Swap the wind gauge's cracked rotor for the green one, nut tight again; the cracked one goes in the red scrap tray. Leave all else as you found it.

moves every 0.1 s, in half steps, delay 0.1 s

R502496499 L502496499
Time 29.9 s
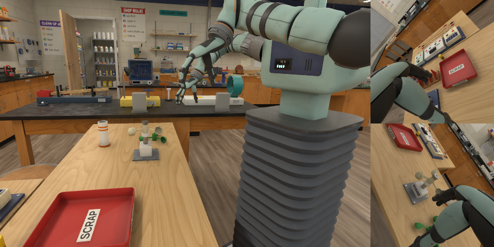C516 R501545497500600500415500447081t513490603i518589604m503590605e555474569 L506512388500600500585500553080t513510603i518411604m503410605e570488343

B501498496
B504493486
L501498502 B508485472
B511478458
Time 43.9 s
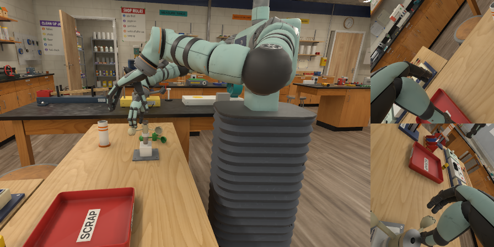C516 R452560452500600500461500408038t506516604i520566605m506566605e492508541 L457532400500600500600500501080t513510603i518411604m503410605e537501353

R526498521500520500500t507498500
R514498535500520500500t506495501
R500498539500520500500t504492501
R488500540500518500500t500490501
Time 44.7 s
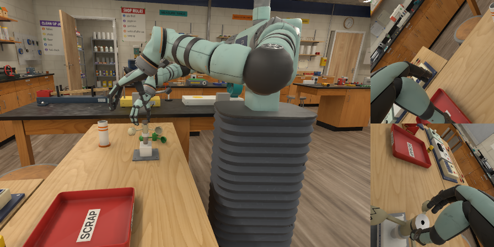C516 R451560461500600500435500424047t515506605i520566605m506566605e493509546 L458532401500600500600500501080t513510603i518411604m503410605e537502353

R489496470500518500500t497506500
R507494467500518502500t500508500
R521494474500520502500t504509500
R532496488500520502500t509506501
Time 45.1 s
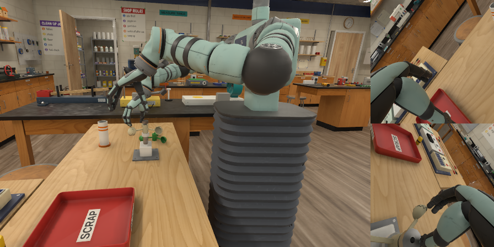C516 R448560455500600500426500433041t503513604i520566605m506566605e492509540 L457532401500600500600500501080t513510603i518411604m503410605e537501353

R535498507500520500500t510500501
R530498526500520500500t509495501
R517498537500520500500t505491501
R506500541500518500500t501490501e502502525
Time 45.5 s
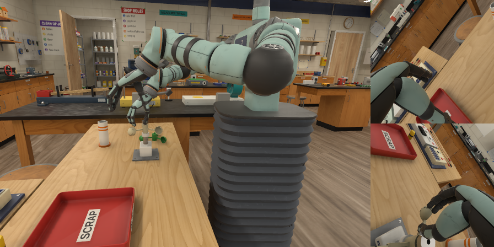C516 R454560457500600500416500445033t517520604i520566605m506566605e494512543 L458532400500600500600500501080t513510603i518411604m503410605e537501353

R501500529500510500500t497491501
Rt495494500
Rt495497500
Rt497501500
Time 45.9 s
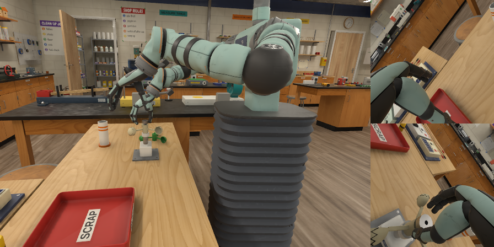C516 R454560462500600500413500451043t516510605i520566605m506566605e494511545 L457532401500600500600500501080t513510603i518411604m503410605e537502353

Rt498503500
hold
hold
Rt499503499
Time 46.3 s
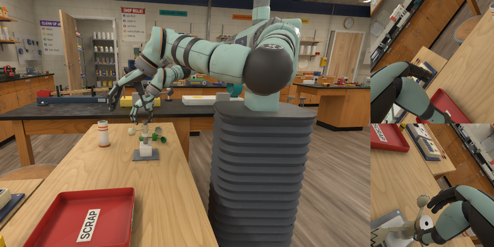C516 R454560461500600500413500450042t513511605i520566605m506566605e494511545 L458532400500600500600500501080t513510603i518411604m503410605e537502353

R494496507500506500500
R481496516500514500500
R472496513500518502500t499504500
R466496504500518502500
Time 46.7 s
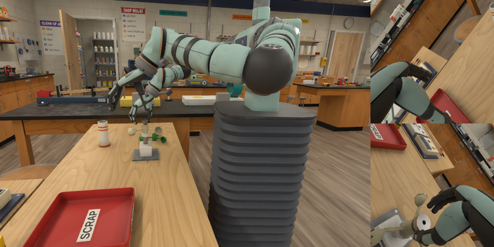C516 R452560463500600500410500457044t513509604i520566605m506566605e494511545 L458532400500600500600500501080t513510603i518411604m503410605e537502353

R470496488500518500500t500507500
R480498472500520500500t502508500
R498498468500520502500t504507500
R515496473500520502500t506504500
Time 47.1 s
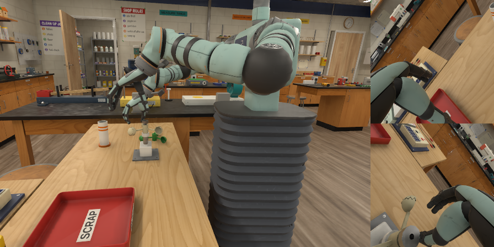C516 R446560460500600501405500470038t508515604i520566605m506566605e493511537 L457532401500600500600500501080t513510603i518411604m503410605e537502353

R528496487500520500500t506500500
R536496505500520500500t504497500
R534496521500520502500t501495500
R526498534500520502500t498493501
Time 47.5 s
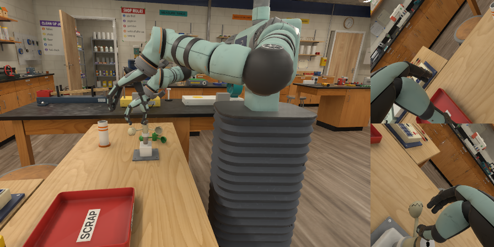C516 R451560458500600501401500484034t516519604i520566605m506566605e495514535 L458532400500600500600500501080t513510603i518411604m503410605e537502353

R511498538500520500500t496493501
R494498540500520498500t493494501e500500515
R479498532500518500500t493498500e497492505
R468498519502518500500t494502500
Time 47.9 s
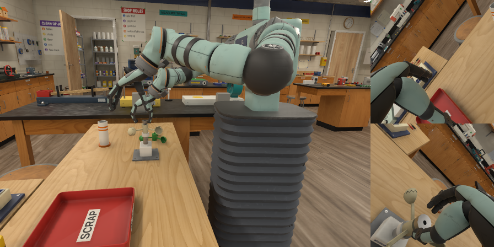C516 R453560465500600500400500500045t514508605i520566605m506566605e495515539 L458532401500600500600500501080t513510603i518411604m503410605e537501353

R467498502500520500500t497504500
R473496485500520500500t500506500
R486496476500520500500t503505500
R504496470500518502500t506504500
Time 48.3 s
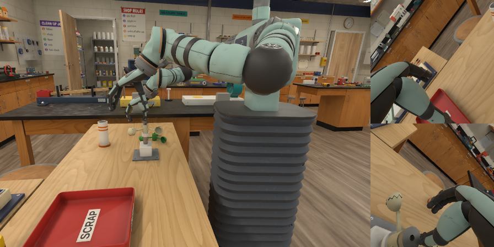C516 R446560465501600500401500515041t505512604i520566605m506566605e495514531 L457532401500600500600500501080t513510603i518411604m503410605e537501353

R521496476500518502500t508501500
R534498488500520502500t508496501
R540498504500520500500t505493501
R541498519500520500500t501491501
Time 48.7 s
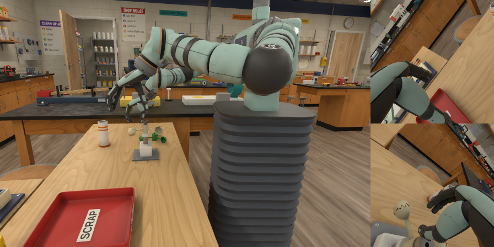C516 R449560461500600500404500529033t516520604i520566605m506566605e498516526 L457532400500600500600500501080t513510603i518411604m503410605e537501353

R529498530500520500500t498491500
R513498538500518500500t495493500e504512516
R494498538500518500500t494497500
R479498532502520500500t493501500
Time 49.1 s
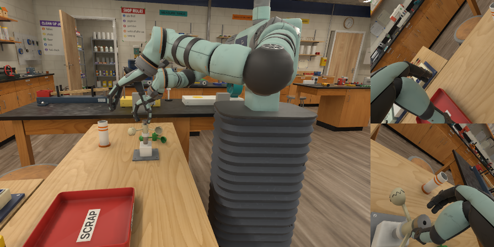C516 R454560467500600500410500543046t517507604i520566605m506566605e499520528 L458532400500600500600500501080t513510603i518411604m503410605e537501353

R470498519502520500500t494505500
R467496502500518500500t498509500
R475496485500518500500t503510500
R488496474500520502500t508510501
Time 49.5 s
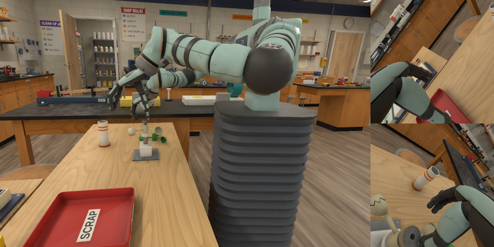C516 R448559470500600500417500555044t503509603i520566605m506566605e499517523 L458532401500600500600500501080t513510603i518411604m503410605e537502353

R508498469500520502500t510504501e504484452
R525498473500520502500t510499501e505488464
R539498485500520500500t507494501e504496478
R545498501500520500500t503491501e501502494
